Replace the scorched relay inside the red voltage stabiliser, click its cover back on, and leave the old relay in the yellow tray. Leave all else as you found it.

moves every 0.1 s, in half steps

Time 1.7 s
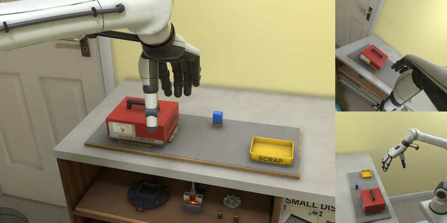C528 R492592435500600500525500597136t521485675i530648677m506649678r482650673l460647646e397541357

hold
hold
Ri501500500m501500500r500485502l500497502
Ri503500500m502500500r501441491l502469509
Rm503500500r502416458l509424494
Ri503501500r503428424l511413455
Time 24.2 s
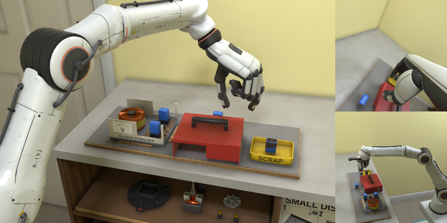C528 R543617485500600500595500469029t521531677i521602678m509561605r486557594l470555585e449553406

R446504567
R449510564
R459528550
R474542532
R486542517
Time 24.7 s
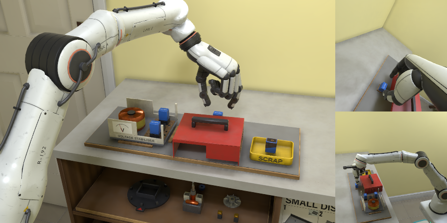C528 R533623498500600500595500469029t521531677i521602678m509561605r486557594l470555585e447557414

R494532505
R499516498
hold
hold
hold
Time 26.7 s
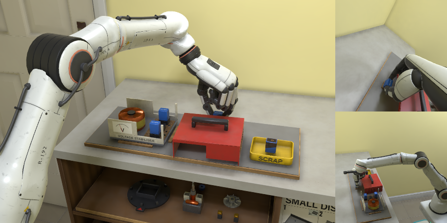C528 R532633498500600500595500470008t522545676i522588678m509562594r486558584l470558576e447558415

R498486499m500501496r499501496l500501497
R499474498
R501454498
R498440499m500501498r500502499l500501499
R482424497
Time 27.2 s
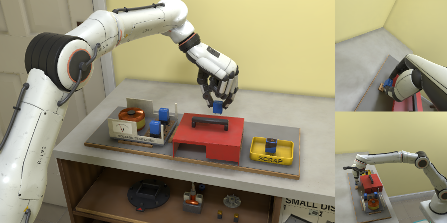C528 R532622499500600500595500470009t522546676i522588678m509563589r486559580l469560573e447557414

R462422493
R435442488
R410472487
R396490485
R395498482
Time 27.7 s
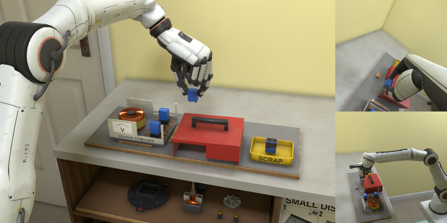C528 R510612495501600501595500470009t522546676i522588678m509564589r486560580l469560573e437549406

R395500482
R398504484
R414522486
R435544488
R463556491
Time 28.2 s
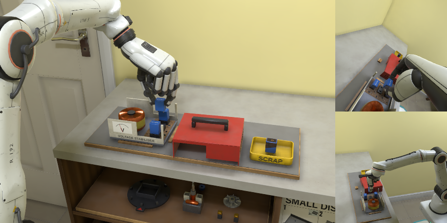C528 R488619491501600501595500470009t522546676i522588678m509564589r486560580l469560573e427544397

R489554495
R501540498
R501524498
R499510498
hold
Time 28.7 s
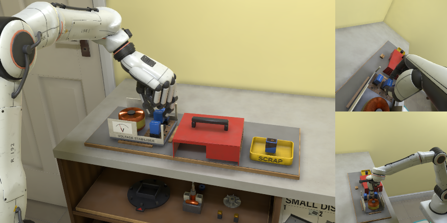C528 R487627491500600500595500470009t522546676i522588678m509564589r486560580l469560573e427544399

hold
hold
hold
R501498496
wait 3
R501502498
R503506497
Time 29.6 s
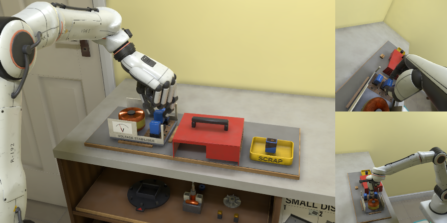C528 R487627491500600500595500470009t522546676i522588678m509564589r486560580l469560573e427544398

R501508496
R501508498
R499510498
R499514498
R501518498
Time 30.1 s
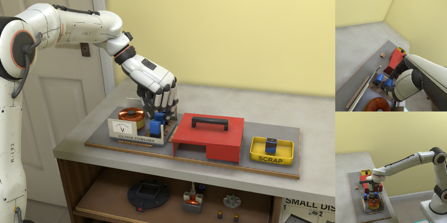C528 R488629491500600501595500470009t522546676i522588678m509564589r486560580l469560573e427544399

R501524498
R499524498
R499522496
R499520496
hold
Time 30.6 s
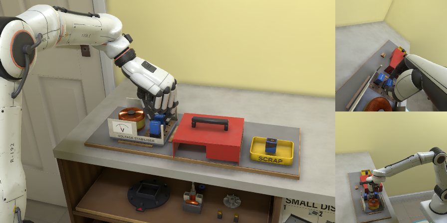C528 R488631491500600501595500470009t521546676i522588677m509564589r486560580l469560573e427544399

R499512498
R499506498
R501500496
R501496496
hold
hold
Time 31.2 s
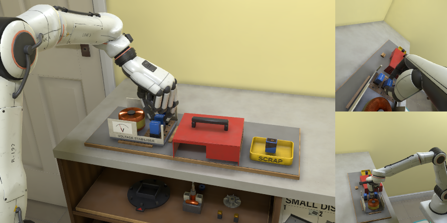C528 R488630491500600500595500470009t521545676i522588678m509564589r486560580l469560573e428544399

R499498498t501514496i502487496
Rt500501500i500500501
Rt500499500i500501500
R501500498t500498500i500501500
Rt500498500i500501499
R499498498t500498500i500502500
R499486498t500491500i499509500m500499506r500499502l501497503
R501470498t500486500i499514500r500497509l500498504
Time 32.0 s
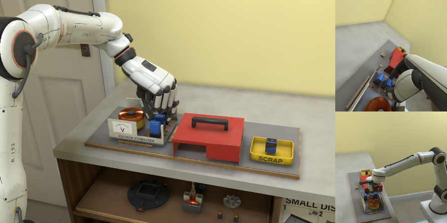C528 R488629491500600500595500470017t521540676i522593678m509563590r486560580l469559573e427544399

R503450497t500482500i499518500m500499511l501497508
R509438492t500482500i500518500m500499510r500499505l501499504
R531436480500498500500t500482500i500518500m500500508r500500503
R554442466t500482500i500518500m500500505r500500503l500500502
R573464453500498500500t500482500i500518500
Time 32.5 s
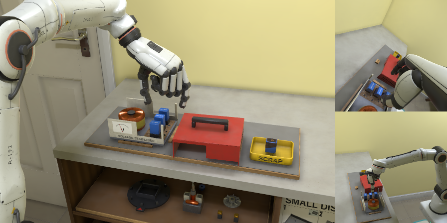C528 R492616488500600500596500470054t521515676i521619678m509562603r486557589l469557579e428543394

R583488448500496500500t500482500i500517500r500500503l500500502
R585498447t500484500i500513500r500500503l501500502
R583498448501498498500i500508500l501500502
R575500454499498498500
R560504462499498498500l500499502
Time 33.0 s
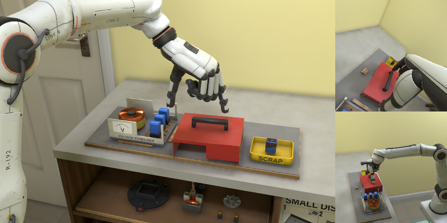C528 R515613475499600500596501473089t521491676i521642678m509562605r486557594l470556583e432542389

R540510472501498498500
R522516484501498498500
R508510494
hold
hold
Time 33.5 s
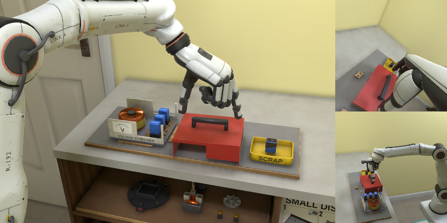C528 R523615470499600500597501475090t521491676i521642678m509562605r486557594l469555585e433542389

R499500498
R499502498t500503500i500498500
R499512498t500509500i500492500
R501522498t500512500i500489500
R500528500t500512500i500490500
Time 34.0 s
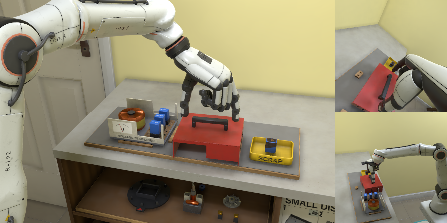C528 R523618470500600500597500475081t521497677i521636679m509562605r486557594l469555585e433542389

R498528499t500512500i500490500
R499526498t500512500i500490500
R501518498t500511500i500490500
Rt501506500i501496500r500500499
Rt502523499i502480500m500500497r500500496l501501497
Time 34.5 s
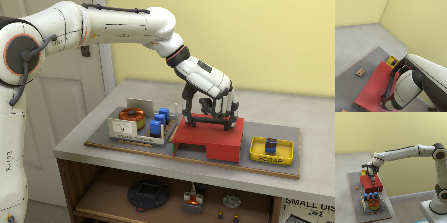C528 R523623470500600500597500475064t521508676i521625678m509562605r486557594l469555585e434542389

R499504498t502538496i503464497m500500495l501501496
Rt502543495i503460496r500500496
Rt502545493i503457494m500500495r500500496l501501496
R501504498m500500496r500500496
Rm500500496r500501496l501501497
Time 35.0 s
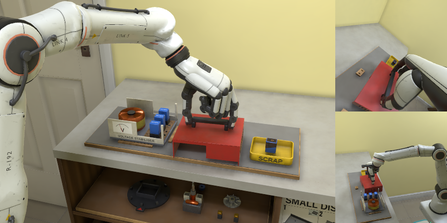C528 R523624470500600500597500475062t521510676i521624678m509562598r486557587l470557579e434542389

Rm500500496r500501496l500501497
R501502498m500500496r500501496l500501497
R501490498m500500496r499501496l500501497
R499474498m500501496r499501497l500501497
R496450499
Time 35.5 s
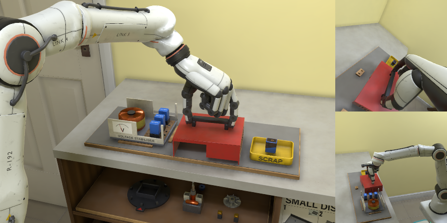C528 R523622470500600500597500475062t521510676i521624678m509562592r486559582l469559574e433542389

R495432503m500502498r500502498l500501498
R493416504
R483414507500502500500
R458436521
R433466534
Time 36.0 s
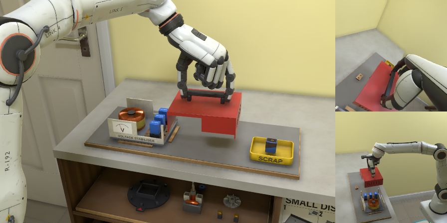C528 R518603473500600500596500474062t521510676i521624678m509564590r486560580l469560572e431541388

R423490541498502499500
R420498542
R418504544499502502500
R416504543
R418502542
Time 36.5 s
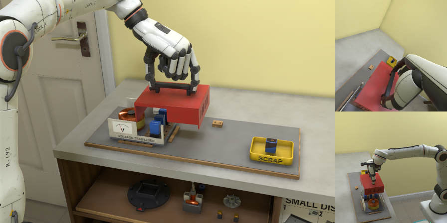C528 R496602484501600500596499472063t521510676i521624678m509564590r486560580l469560572e428542392

R421502541499502502500
R428502537
R438502531501502502500
R453500523
R468500515499502502500
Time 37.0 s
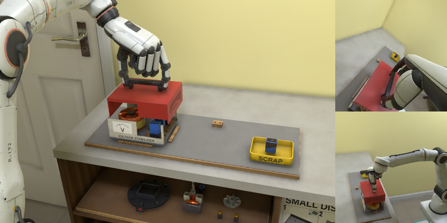C528 R478603494500600500595500470063t521510676i521624678m509564590r486560580l469560572e425544398

R486498506
hold
hold
hold
hold
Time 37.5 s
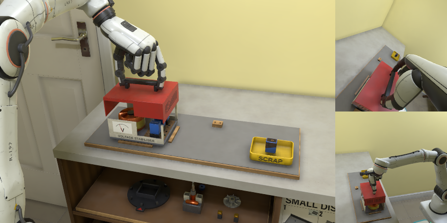C528 R476603495500600500595500469063t521510676i521624678m509564590r486560580l469560572e424544399

R499500498
R499506498
R499516498
R501526498
R501536498
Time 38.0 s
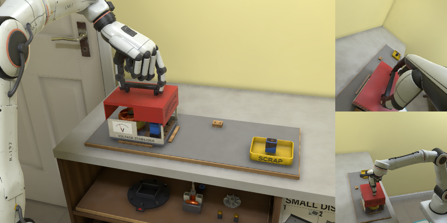C528 R476608495500600499595500469063t521510676i521624678m509564590r486560580l469560572e424544399

R499544496
R499544496
R501542498
R501536498
R499528496
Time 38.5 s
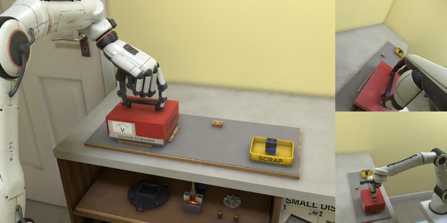C528 R476620495500600499595500469063t521510676i520624678m509564590r486560580l469560572e425544400

R499522496
R499530496500500500500
R499534498
R499536498
R499536498
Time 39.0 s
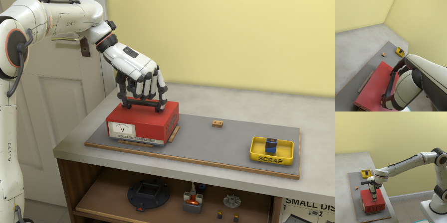C528 R476621495500600501595500470063t520510676i520624678m509564590r486560580l469560572e424544399

R499532498
R499520498
R499508498
R499500498
R499494498
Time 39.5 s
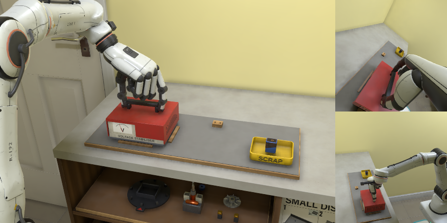C528 R476621495500600500595500469063t520510676i520624678m509564590r486560580l469560572e424544400

R499494498
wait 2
R499496498t501523499i502478499
R501498498t499500500i500499500
Rt500499500i500501500
Rt500499500i500501500
R499498498t500499500i500501500
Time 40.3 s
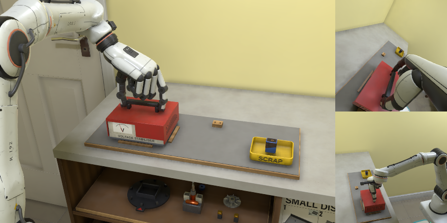C528 R476621495500600500595500469067t520507676i520627678m509564590r486560580l469560572e424544400

R499496498t500498500i500502500
R499486498t500491500i500508500m500498506r500500504l501498504
R501470498t501488500i501515500m500499508r500498505l500498504
R499454496t501485500m500500508r500496506l501497508
R499442491i501508500m500500509r500498507l500499505
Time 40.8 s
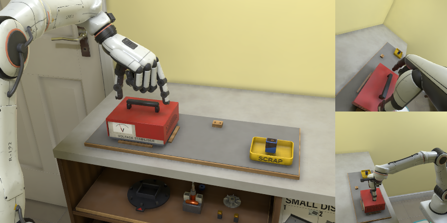C528 R475613495500600500595500470089t521492676i521642678m509563598r486557586l469557578e424544399

R497440482t500496500i500501500m500499507r500499506l500500505
R493444475m499499506r500501505l500500502
R488450463r500500503l500500502
R486456456r500500503l501500502
R486464456l501500502
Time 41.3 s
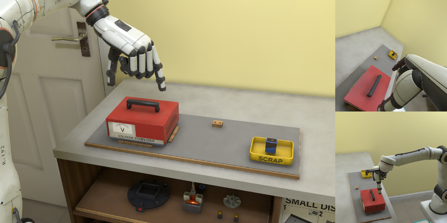C528 R473601487500600501595500469090t521491676i521642678m508562605r486557592l469557582e423541390

R487472460
R491486476l500499501
R499496491l500499501
hold
hold
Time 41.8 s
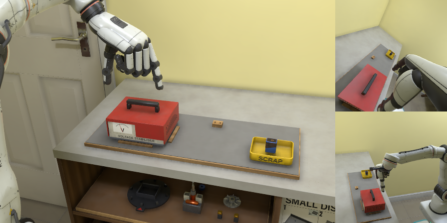C528 R471597482500600500595500470090t521491676i521643678m508562605r486557594l469556584e422540385

hold
hold
hold
hold
hold
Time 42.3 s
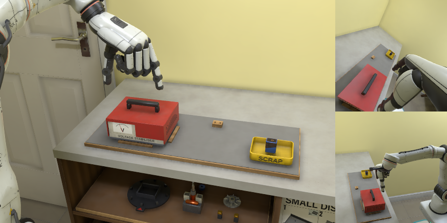C528 R471597482500600500595500470090t521491676i521643678m508562605r486557594l469556584e422540386

hold
hold
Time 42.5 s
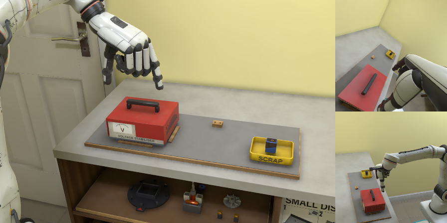C528 R471597482500600500595500470090t521491676i521643678m508562605r486557594l469556584e422540386

hold
hold
hold
hold
hold
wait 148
done
